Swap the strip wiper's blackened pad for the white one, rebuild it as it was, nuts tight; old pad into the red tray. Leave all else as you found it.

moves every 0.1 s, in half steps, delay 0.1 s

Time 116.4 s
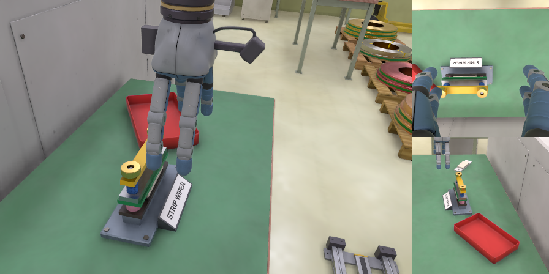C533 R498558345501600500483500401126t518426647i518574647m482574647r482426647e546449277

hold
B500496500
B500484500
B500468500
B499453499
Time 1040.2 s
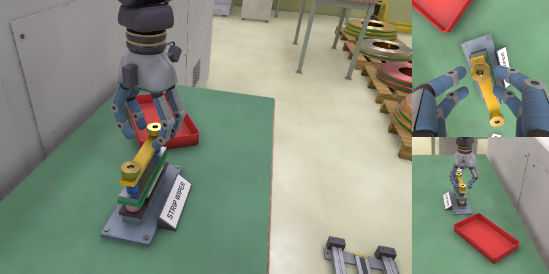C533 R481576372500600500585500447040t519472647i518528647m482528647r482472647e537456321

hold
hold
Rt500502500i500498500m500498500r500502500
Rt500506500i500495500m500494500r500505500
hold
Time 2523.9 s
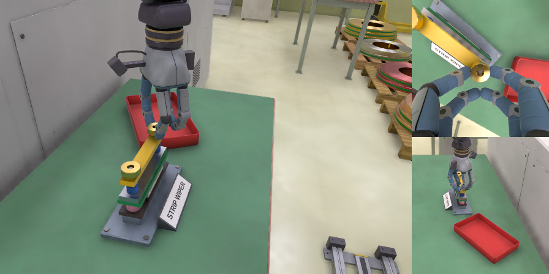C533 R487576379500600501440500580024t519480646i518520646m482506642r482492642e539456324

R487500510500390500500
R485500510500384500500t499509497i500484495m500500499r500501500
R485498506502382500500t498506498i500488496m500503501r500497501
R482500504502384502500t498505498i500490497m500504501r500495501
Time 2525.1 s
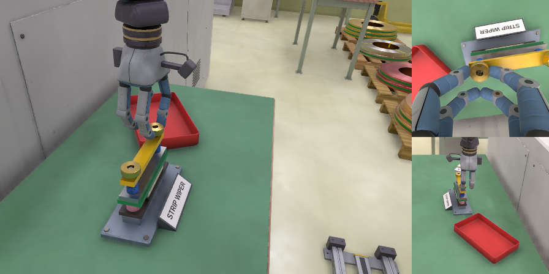C533 R479576376500600500488500401024t519479647i518520647m482506642r482492643e535458324

R500500484502394500500t499508497i501490497m500503501r500497501
R505500487500416500500t499506498i501492498m500505502r500495502
R505500491500446500500t499506498i501493498m500506502r500495501
R504500498500474500500i501493498r500495501
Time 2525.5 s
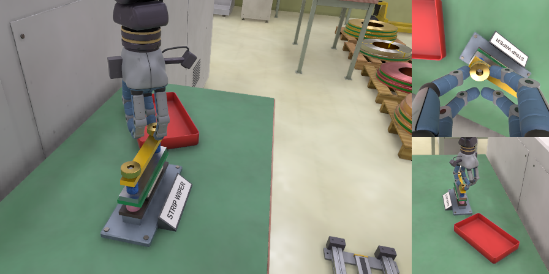C533 R479576374500600500548500412025t519479647i518520647m482509643r482490644e536457322

Rt500505498i501495498m500504501r500496501
R500500500i501494498
Rt500507498i501491497m500498499r500502499
R498500500500502500500t500504499i501495499m500498499r500502499
R498500500500508500500t499500500i500500501m500499500r500501500
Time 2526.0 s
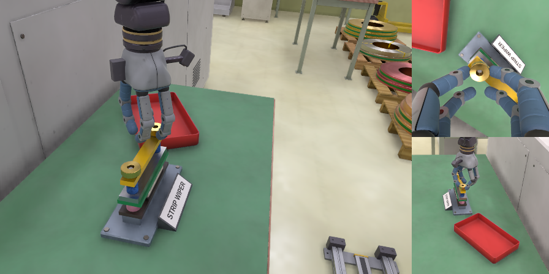C533 R480576373500600500558500418025t519479647i518520647m482513645r482486645e536457322

R498500502500520500500t500499500i500501500m500501500r500499500
R498500504500536500500t500499500i500501500m500502501r500498501
R497500508500560500500t500499500m500502500r500497500
R495500513498588500500t500499500i500501500m500503500
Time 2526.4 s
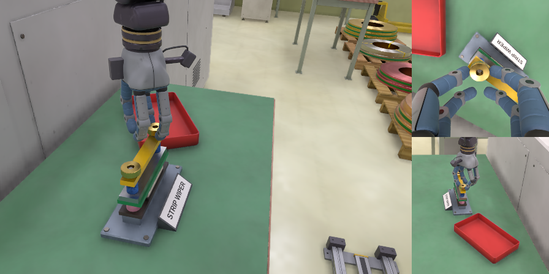C533 R479576374500600500542500409028t519477647i518522647m482513645r482485645e536457323

R498500516498606500500t500495499i500505499m500506500r500494500
R502500518498614500500t500493499i500507499m500512501r500490501
R506500517500616500500t500495500i500506500m500511502r500490502
R508502515500616498500t500499500i500503500m500509501
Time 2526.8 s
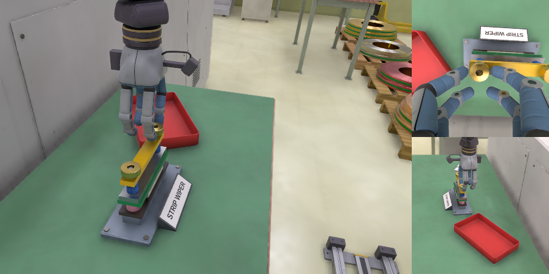C533 R479576377499600500470500405039t519472646i518526646m482521645r482478645e535458325

R510500513498616498500m500505501r500496501
R514500513498616500500
R515500510500616500500
R517500504500616500500r500499500
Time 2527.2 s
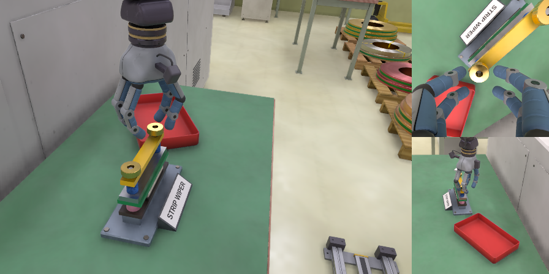C533 R481576380500600500410500457040t519472646i518528646m482528646r482473646e536458326

R518500500500616500500
R518500498498616500500
R516502496498616500500
R515500492498616500500
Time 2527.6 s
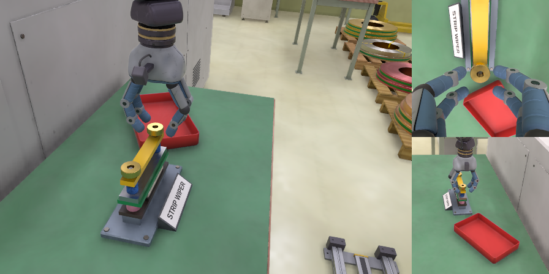C533 R485576380500600500407500536040t519472646i518528646m482528646r482472646e538457325

R513500488500616498500
R511500487500616498500
R508500483500616500500
R504500481498616500500
